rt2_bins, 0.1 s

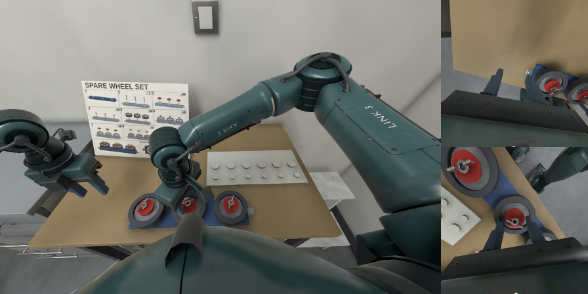R 309 47 86, -1 0 -100, -82 58 1, 46. L 368 296 115, 0 0 -100, -4 -100 0, 47. Base. Head -10 45. Camera 110 -14 483, 70 -12 -70, -17 -99 0

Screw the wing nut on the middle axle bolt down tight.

0 128 128 128 128 128 174 148 128 128 128 128 128 128 145 128 128 128 128 128
